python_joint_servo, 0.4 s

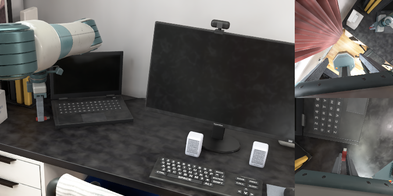R joints 77 43 -109 66 -88 60 123, 679 -418 36, 0 0 -100, -99 13 -1, 17. L joints 123 6 -105 96 -58 77 -99, 517 -72 460, 0 0 -100, 0 -100 0, 128. Torso joints 772. Camera -749 -136 851, 79 -43 -44, -44 -89 7
right.servo_j([1.339, 0.748, -1.906, 1.160, -1.544, 1.046, 2.142])
right.gripper.move(0.017)
left.servo_j([2.145, 0.107, -1.837, 1.672, -1.010, 1.350, -1.719])
left.gripper.move(0.128)
torso.move(0.772)

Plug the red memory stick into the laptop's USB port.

right.servo_j([1.302, 0.733, -1.899, 1.097, -1.536, 1.021, 2.121])
right.gripper.move(0.000)
